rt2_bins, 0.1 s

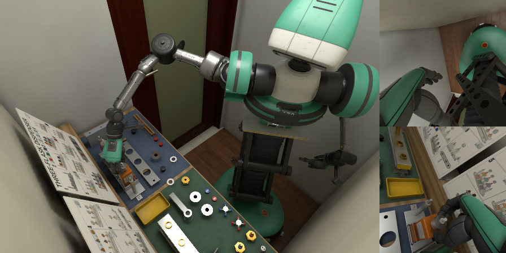R 316 -617 1002, -1 1 -100, 100 8 -1, 28, tips 15 25 124, 24 69 125, 6 67 125, -9 40 66, -21 39 59. L 26 209 834, -37 -74 -56, 25 -66 71, 96, tips 15 12 123, 21 -106 124, 4 -106 125, -13 -107 122, -28 -104 102. Base. Camera 766 -238 1846, -64 -13 -76, -19 98 0

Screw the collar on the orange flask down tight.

0 128 128 129 128 128 142 188 128 125 128 128 128 128 128 127 128 128 128 128 128 128 128 128 128 128 128 128 128 0 128 128 128 128 128 128 128 128 128 128 128 128 128 128 128 128 128 128
